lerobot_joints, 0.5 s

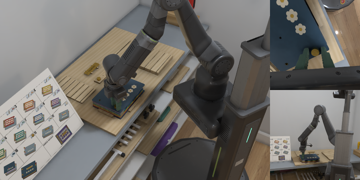R joints -82 41 101 0 38 167, 181 416 875, 0 0 -100, -100 -10 0, 29. Torso joints 474. Base. Camera -764 840 1961, 63 -35 -69, -49 -87 -1
{"j1.pos": -82.4, "j2.pos": 40.8, "j3.pos": 100.8, "j4.pos": -0.1, "j5.pos": 38.3, "j6.pos": 166.7, "grip.pos": 26, "t1.pos": 473.5, "forward.pos": 0.0, "left.pos": 0.0, "turn_left.pos": 0.0}

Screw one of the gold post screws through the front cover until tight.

{"j1.pos": -82.3, "j2.pos": 40.8, "j3.pos": 100.8, "j4.pos": 0.1, "j5.pos": 38.4, "j6.pos": 117.1, "grip.pos": 23, "t1.pos": 473.6, "forward.pos": -0.1, "left.pos": 0.1, "turn_left.pos": 0.0}
